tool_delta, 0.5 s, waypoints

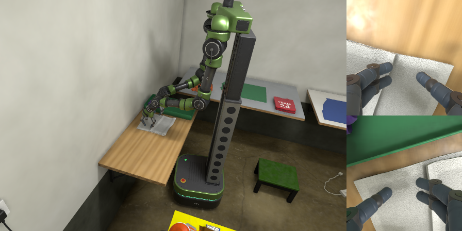R -62 1112 1616, 3 100 0, 87 -3 -48, 36, tips 0 -27 145, 12 26 147, -12 26 147. L -125 1110 1429, 2 100 -1, -99 2 16, 36, tips 0 27 145, 12 -26 147, -12 -26 146. Base. Camera 1959, 4 57 82, 100 -7 0

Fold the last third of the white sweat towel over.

R483424513497501502501t500500500i500499500m500501500 L488576515503500502501i500500500m500500500 B500500500
